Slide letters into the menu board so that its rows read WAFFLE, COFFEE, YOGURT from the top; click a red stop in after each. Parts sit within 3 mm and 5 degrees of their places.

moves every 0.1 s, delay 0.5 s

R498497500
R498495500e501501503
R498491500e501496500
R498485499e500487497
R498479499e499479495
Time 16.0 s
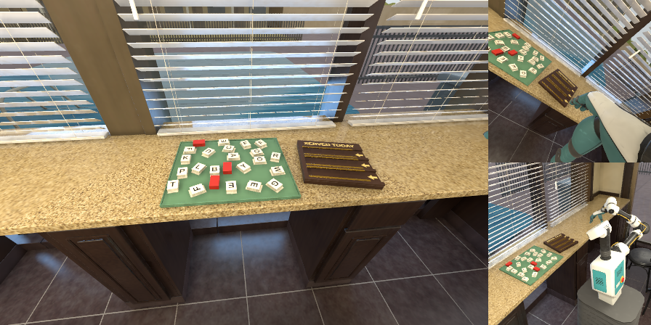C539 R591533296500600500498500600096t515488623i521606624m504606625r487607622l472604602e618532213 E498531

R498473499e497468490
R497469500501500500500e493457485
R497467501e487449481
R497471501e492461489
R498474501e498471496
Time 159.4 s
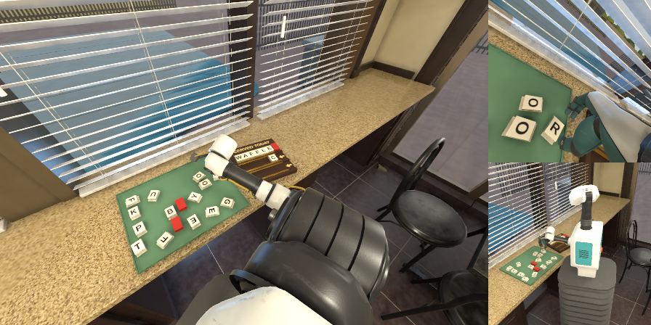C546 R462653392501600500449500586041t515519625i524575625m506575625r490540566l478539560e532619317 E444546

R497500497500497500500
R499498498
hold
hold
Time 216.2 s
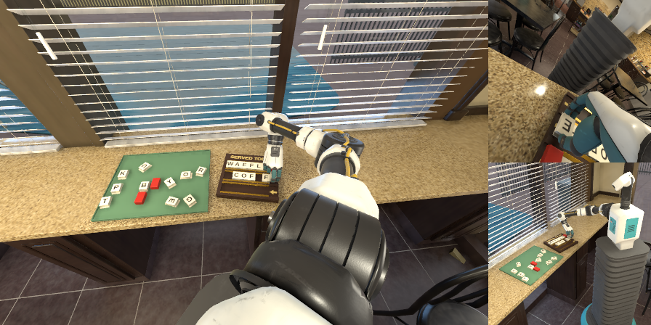C546 R531655382499600500488500401036t516522624i524573626m506572625r490543556l478542551e556582336 E444546

R500499498
hold
R499501498501499500500
R498502497
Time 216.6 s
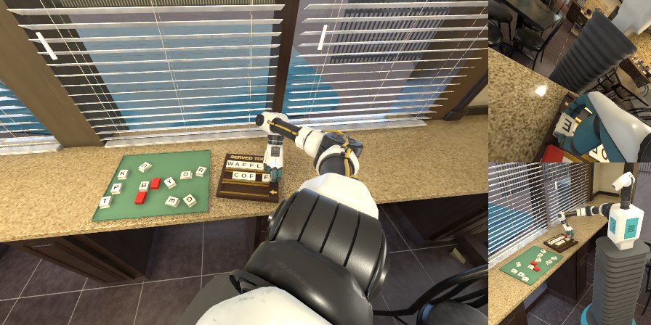C546 R531655382500600500488500401036t516522624i524573626m506572625r490543556l478542551e556583336 E444546

R498503497501499500500
R499503497
R499503498
R500503498
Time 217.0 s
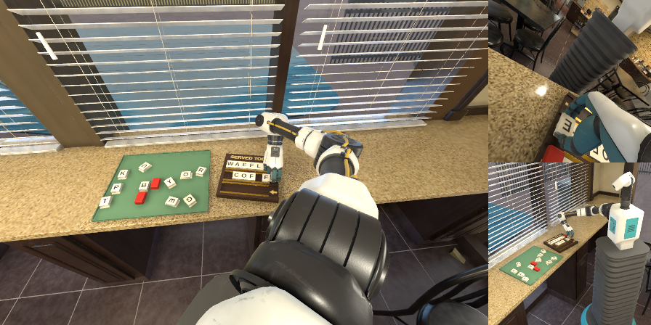C546 R531655382500600500488500401036t515522624i524573626m506573625r490543556l478542551e556583336 E444546

R500502499
R500501498
R499500498
hold
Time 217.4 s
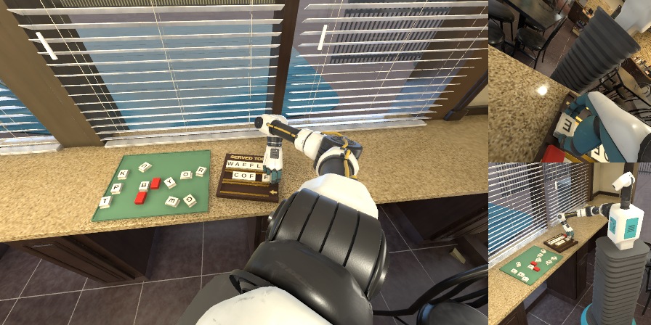C546 R530657382500600501489501401036t515522624i524573626m506573625r490543556l478542551e555584336 E444546

hold
hold
hold
hold
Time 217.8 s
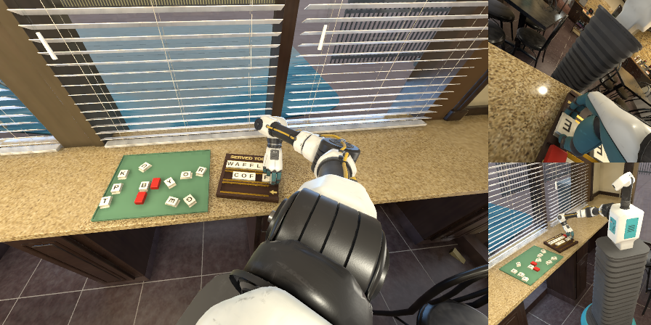C546 R531659382500600501489501401036t515522624i524572626m506573625r490543556l478542551e555586335 E444546

R499498497
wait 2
Rt501513497i499494498m500494498
Rt500505500i500498500m500498500
Rt500499500i500501500m500501500
Rt500497500i500504500m500504500
R500498498t500497500i500505500m500505500
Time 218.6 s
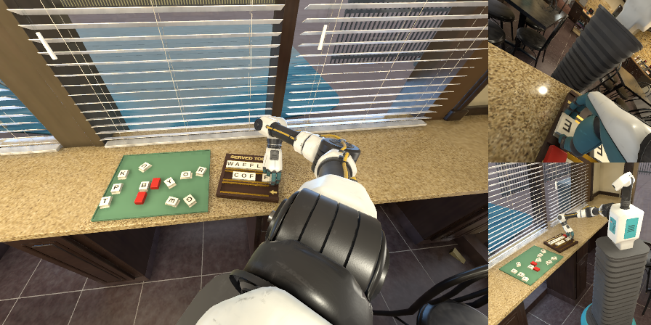C546 R530659382500600501489501401036t515521624i524572626m506572625r490543556l478542551e555585335 E444546

Rm500503500
Ri500502500m500502500
Rm500502500
hold
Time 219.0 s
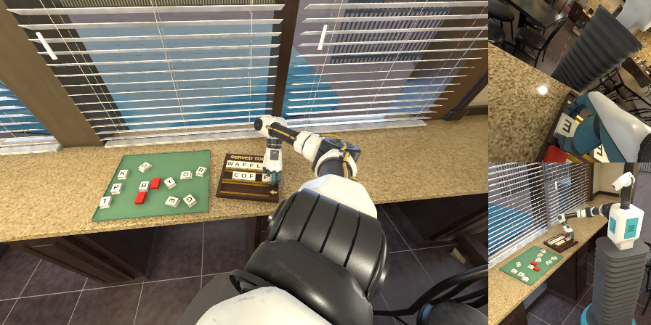C546 R530659382500600501489501401039t514519625i524572625m507573626r490543556l478542551e555585335 E444546

hold
R499496498
R499490498
R499484498r500499502l500499501
R495483497500502500500t501500500m500499500r500497503l501498505
R488487495500506500500r500498506l500499503
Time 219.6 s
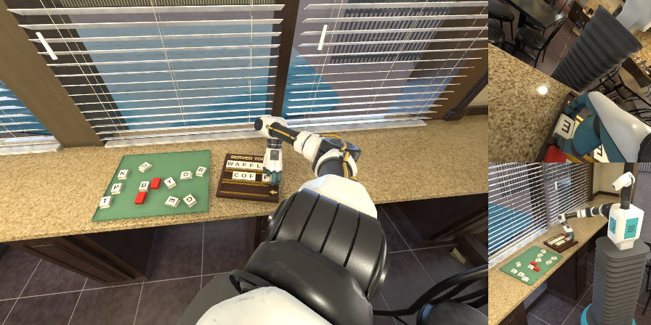C546 R530659382500600501489501401046t514516625i524577625m507577625r490543556l478542551e555585336 E444546

R475492492500512500500r500499504l501499505
R464495489500517500500l501499504
R451497485500523500500r500500502
R441498482500528500500r500500502l500500502
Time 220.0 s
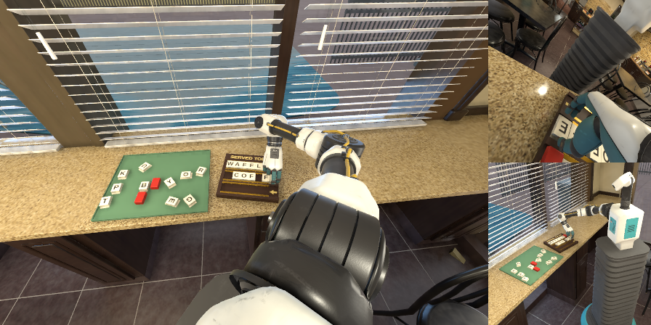C546 R530654381500600501488501401046t514516625i524577625m507578625r490541558l478541553e557581336 E444546

R432498480500533501500r500500502
R425499478500536501500r500500502l500500501
R422499478500538501500r500500502
R418499477500539501500
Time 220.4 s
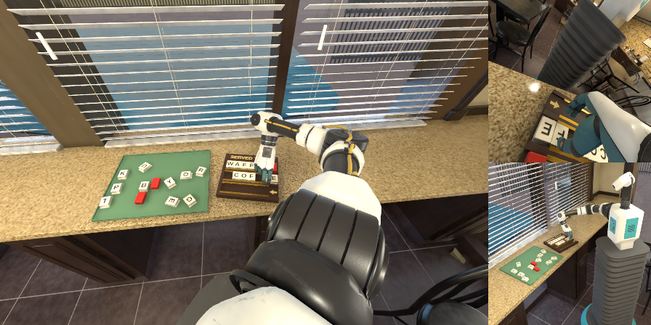C546 R517653378501600501468501405046t515516625i524577625m507577625r490540562l479539558e558579337 E444546

R418499477500539501500
R419499477500539501500
R424498479501537501500
R429498481501534501500
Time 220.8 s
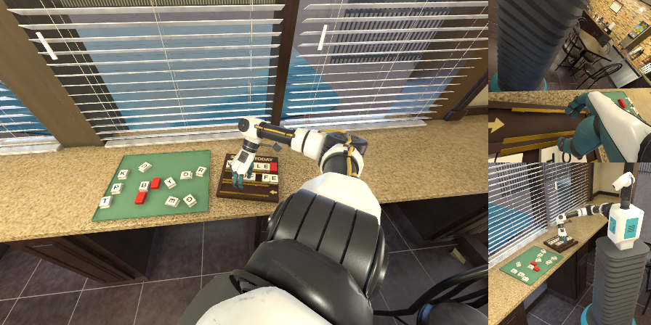C546 R490653371502600500429501429046t515516625i524577625m507577625r490540565l478539559e557584335 E444546

R433499483501532501500
R437502483501530501500
R444504484501527500500
R453505486501523499500
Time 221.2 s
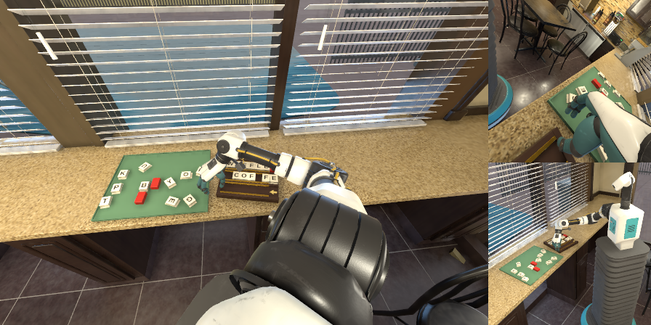C546 R460653363501600499404501473046t515516625i524577625m507577625r490540566l478539559e546607325 E444546

R466505490501517499500
R479504493501510500500
R491502496501505500500
R497500498
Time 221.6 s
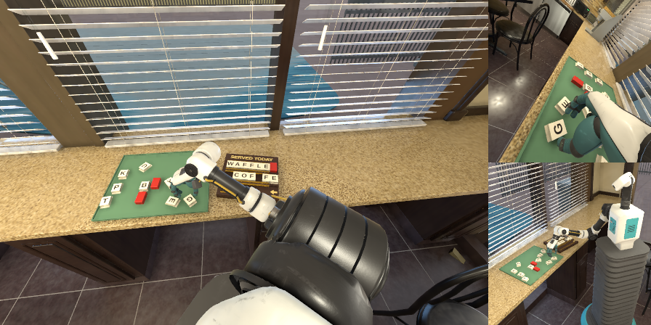C546 R436654357499600499401500513046t515516625i524577625m507577625r490540566l479539559e519627307 E444546

hold
hold
hold
hold
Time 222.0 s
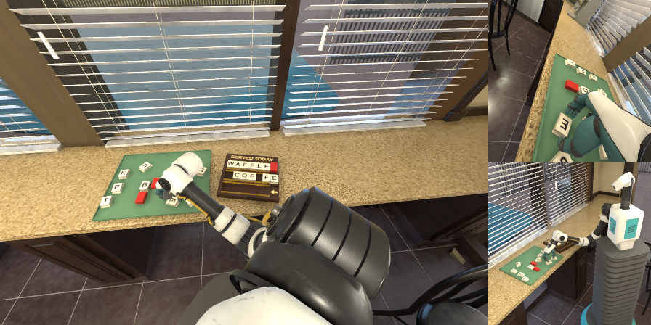C546 R427656355500600499404500529046t515516625i524577625m507577625r490540566l479539559e505630298 E444546

hold
R501499499
hold
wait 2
R498499501t500498500i500502500m500502500
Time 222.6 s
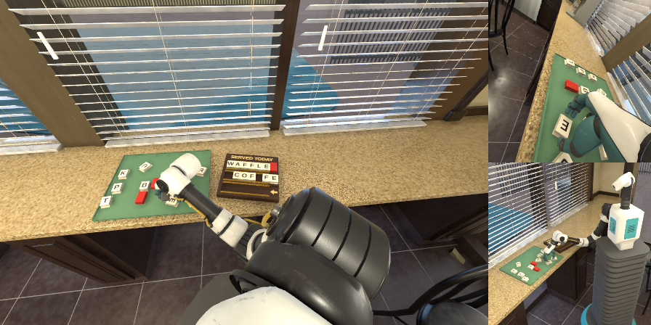C546 R426656355500600500404500529046t515516625i524577625m507577625r490540566l479539559e505630297 E444546

R497500503
R495503504
R496506503501500500500
R497509502
R499510500
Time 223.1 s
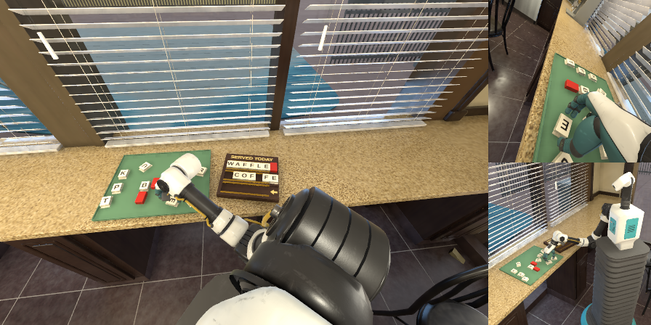C546 R426656355500600500404500529046t515516625i524577625m507577625r490540566l479539559e505630297 E444546

R500508499
R500505499
R500502499
hold
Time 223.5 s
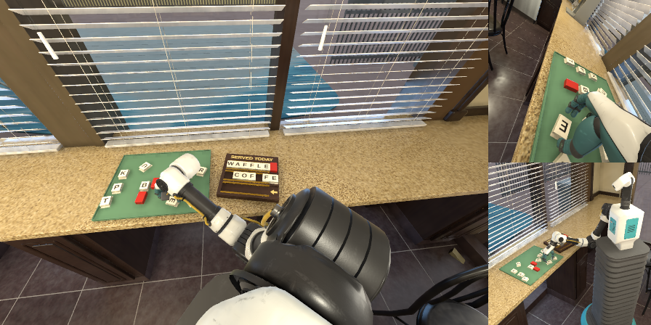C546 R425659357500600500404500529049t515515625i524579625m507579625r490540566l479539559e503629298 E444546

hold
hold
Rt500507500i499494500m500494500
Rt500503500i499499500m500499500
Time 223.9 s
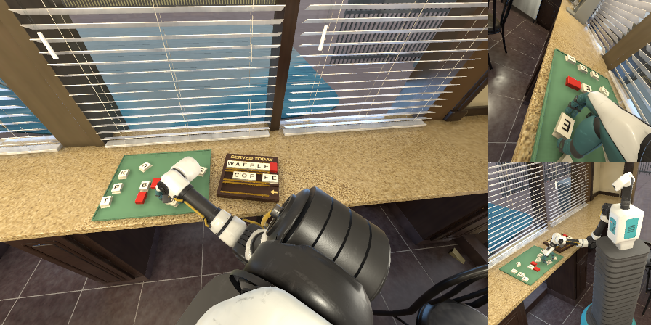C546 R425662357500600500404500529049t515515625i524579625m507579625r490540566l479539559e504630297 E444546

Rt500508499i499497500m500497500r500500499l500500499
Rt500505500i500495500m500495500r500500501l501500500
Rt500504500i500495500m500495500r500500501
Rt500501500i500499500m500499500
Rt501510498i500498499m500498499r500501498l500500499
Rt501516496i500495499m499495498r500500497l500500497
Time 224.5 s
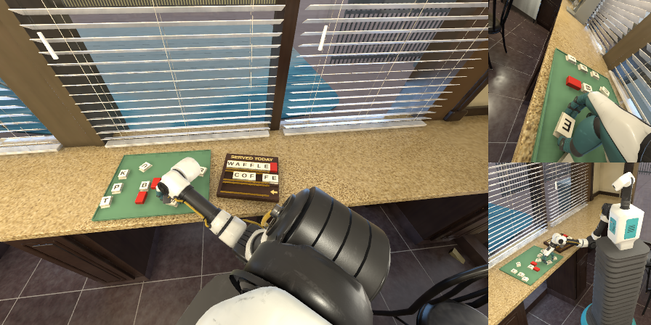C546 R425662357500600500404500529042t515519625i523576625m507576625r490540566l478539559e504630297 E444546

R500497499t501517496i499493499m499493498r500500497
R500492499t501517496i499491498m499491497r500500497l501500497
R500485499i499490498r500500497
R501478499500499500500r500500497l500500498
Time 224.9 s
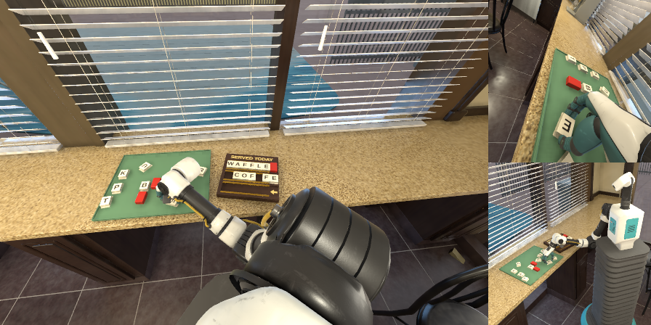C546 R425662357500600500404500529038t515521625i523574625m507574626r490540566l479539559e504630297 E444546

R504475500500498500500m500491498r500500497l500500498
R513479502500495500500
R523486504500490500500r500501497l500501498
R535494507500485500500
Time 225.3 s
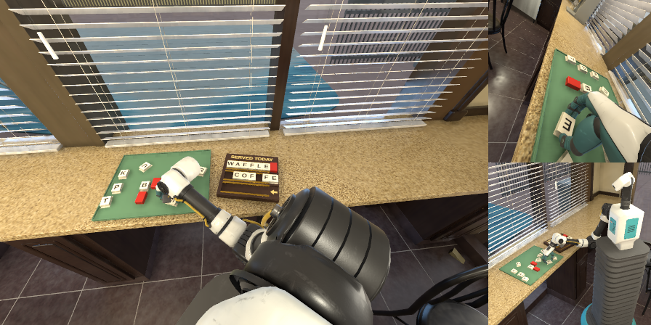C546 R425660357500600500404500529036t515523624i523574625m506574625r490540562l479540555e504629297 E444546

R543497509500481500500
R553499511500478500500r499501499l500501499
R559499512499475500500
R564499513499472500500
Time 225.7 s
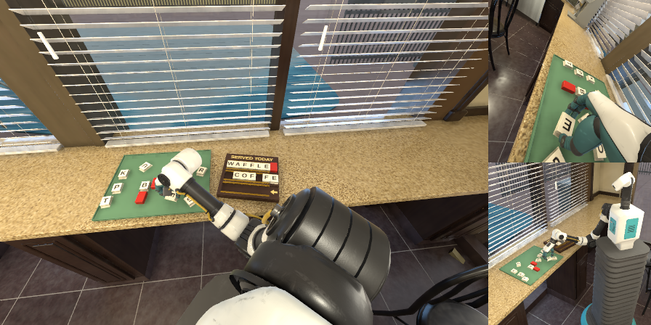C546 R429652358500600501403500523036t515523624i523574625m506574625r490540559l479540553e509628303 E444546

R566498513499471500500r500502499l500501499
R570498514500470500500
R575498516500468500500
R577498518499467500500
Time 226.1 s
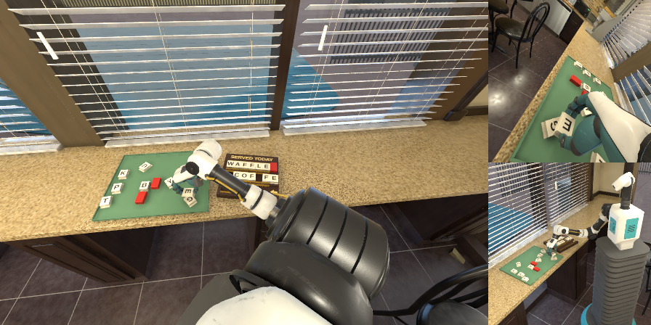C546 R448652362500600501400500495036t515523624i523574625m506574625r490541557l478541552e534618318 E444546

R578498519499466500500
R578498518499466500500
R577498517500467500500
R572499515500469500500
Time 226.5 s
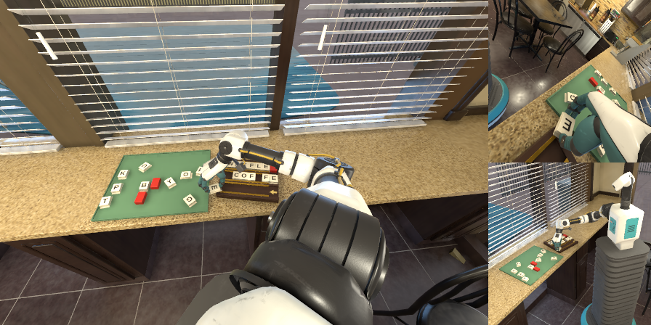C546 R475652367500600501411501455036t515523624i523574625m506574625r490543556l478542551e557588333 E444546

R569499513500470499500
R563500511500473499500
R557502510500476499500
R548504508500480499500
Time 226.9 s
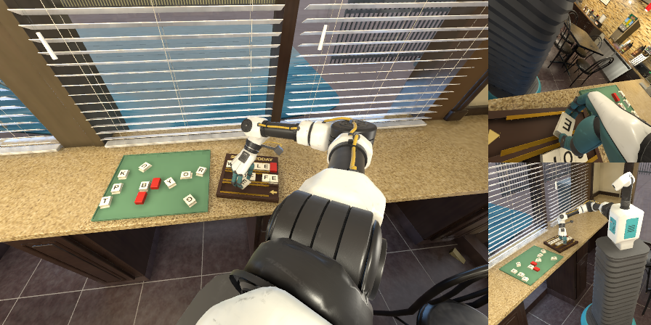C546 R504652374499600500438500421036t515523624i523574625m506574625r490543556l478542551e561570338 E444546

R538505506500484499500
R526504503500489499500
R515503501500493499500
R507501499
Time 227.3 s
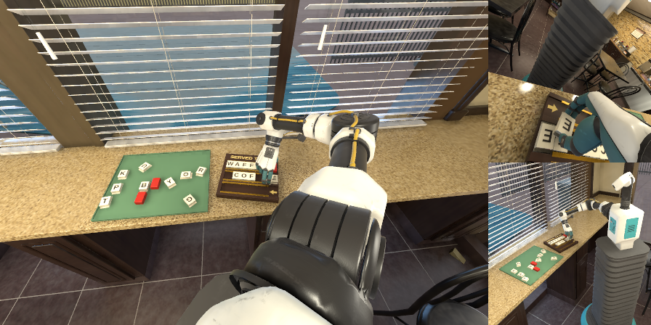C546 R528653379499600500470500404036t515523624i523574625m506574625r490543556l478542551e561569338 E444546

hold
R500498498500500499500
R500498498
hold
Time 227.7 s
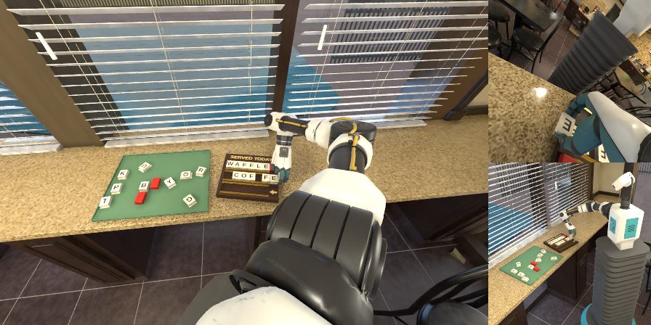C546 R540655381499600500487500401036t515523624i523574625m506574625r490543556l478542551e560574337 E444546

hold
R499499498
R499500498
R499502497500499499500
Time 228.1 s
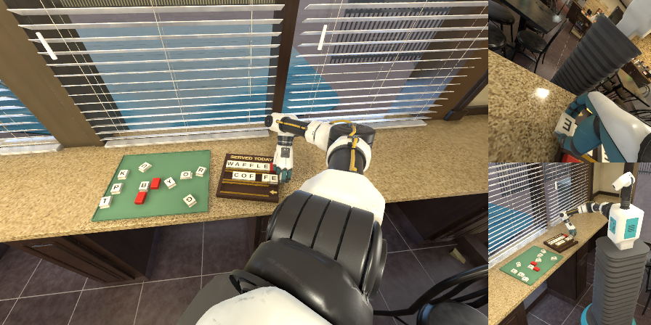C546 R540655381500600500488500401036t515523624i523574625m506574625r490543556l478542551e560575337 E444546

R499502498
R495501498
R491500499500500500500
R486499500
R483499500
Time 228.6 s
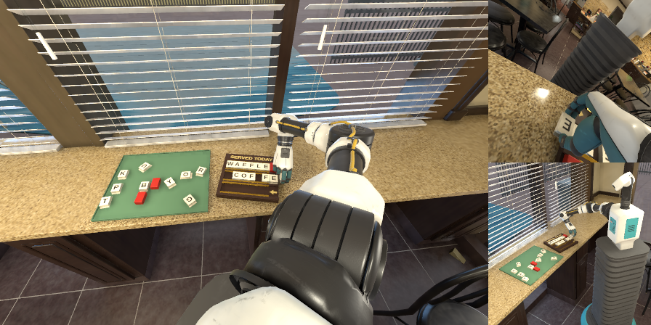C546 R540656381500600500488500401036t515523624i523574625m506574625r490543556l478542551e560576336 E444546

R481497500
R482498499
R486498499
R491498499
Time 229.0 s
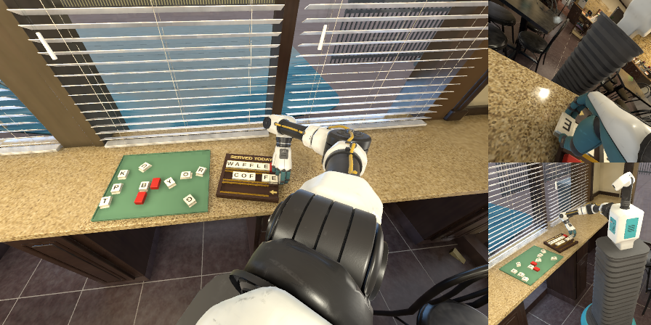C546 R538657381500600499489499401036t515523624i523574625m506574625r490543556l478542551e558580336 E444546

hold
hold
hold
hold
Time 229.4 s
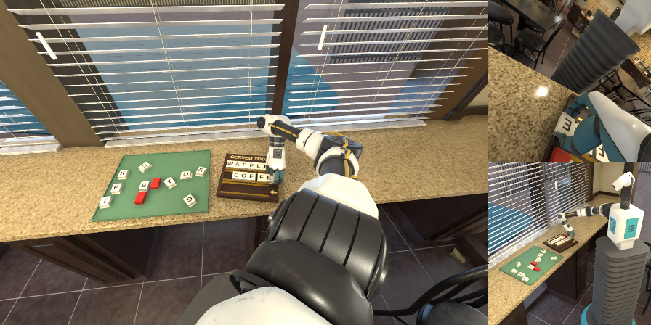C546 R532657382500600499489499401036t515523624i523574625m506574625r490543556l478542551e554585336 E444546

hold
hold
hold
hold
hold
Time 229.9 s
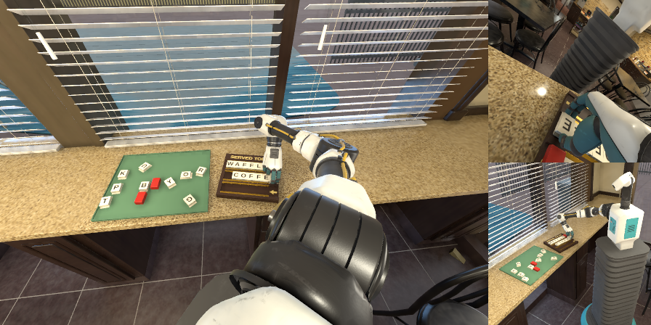C546 R530657382500600499489499401036t515523624i523574625m506574625r490543556l478542551e554586336 E444546

R501498498499500500500
R501499498
R500500498
R500501498
R500501498
hold
R499499498
hold
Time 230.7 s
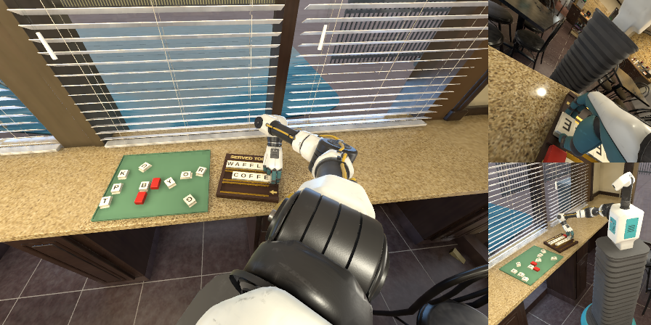C546 R531657382500600498489499401036t515523624i523574625m506574625r490543556l478542551e553587336 E444546

hold
hold
Rt500508499i499495500m500496499
Rt500499500i500499500m500499500
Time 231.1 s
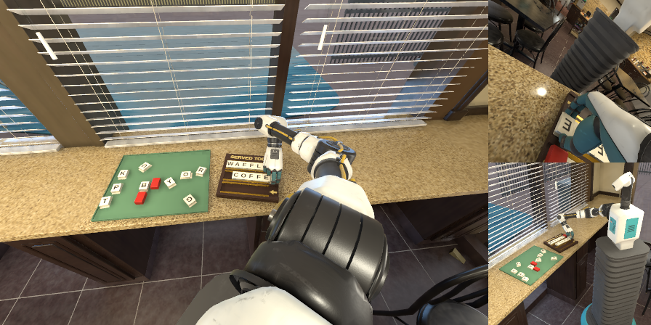C546 R531658382500600498489498401036t515523624i523574625m506574625r490543556l478542551e553587336 E444546

Rt500498500i500502500m500502500
Rt500497500i500504500m500504500
Rt500499500
Rt500498500i500501500m500501500r500500501l500499501
Rt500498500r500498504l501498503
Rr500499503l501498506
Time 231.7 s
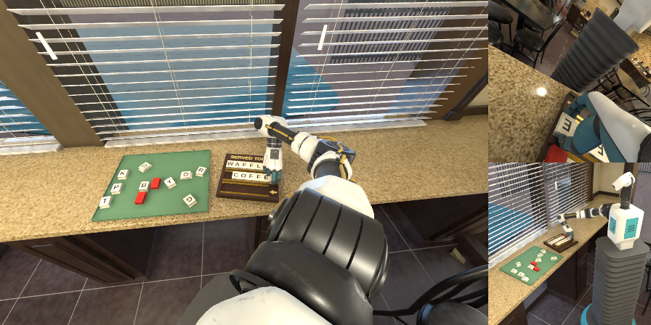C546 R531658382500600498489498401038t515520624i523574625m506574625r490543556l478542551e553587336 E444546

Rr500498506l500499503
Rr500500504l500500502
R498494497r500500504l500500502
R496488496500502500500r500500502
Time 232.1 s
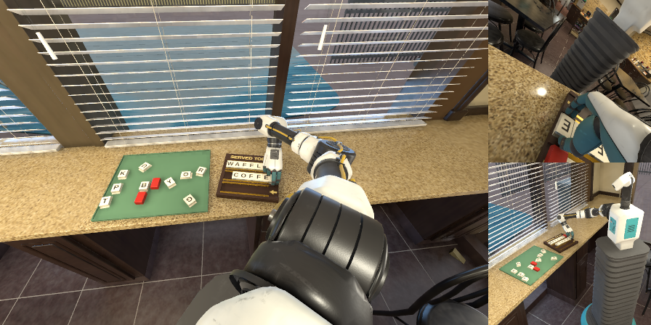C546 R531658382500600498489498401044t515519624i523577625m506577625r490543557l478542551e553587336 E444546

R490484495500506500500r500500502l500500502
R483484495501511500500
R473489493500517500500r500499501
R464494492500522501500r500499501l501500501
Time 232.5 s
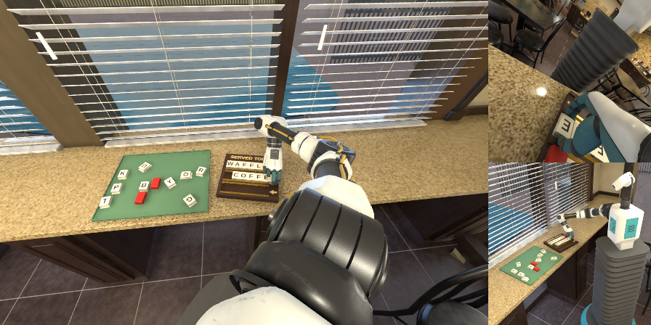C546 R531658382500600498489498401045t515517624i523577625m506577625r490541563l478540556e553587336 E444546

R454497490500527501500
R447498489501532500500l501499501
R441498488500537500500
R435498487500540501500
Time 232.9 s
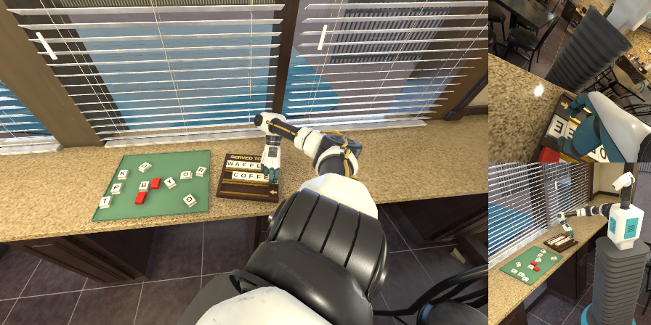C546 R526654381500600499479499402045t515517624i523577625m506577625r490541565l478540558e556581337 E444546

R433498487501541501500
R434499487501540501500
R436499487501539501500
R440499488500537501500
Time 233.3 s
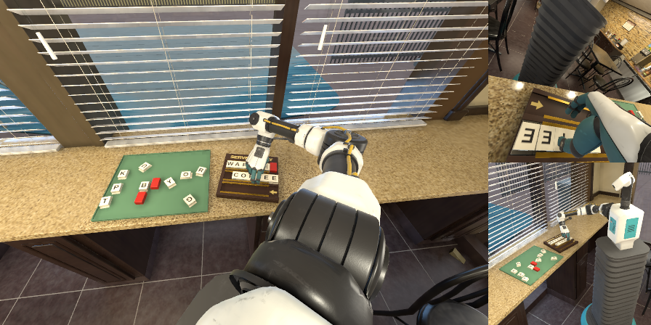C546 R508653378500600499444500417045t515517624i523577625m506577625r490540566l479539559e558578337 E444546

R442498489501535501500
R444498490501534501500
R444498490502533501500
R444499490501534500500
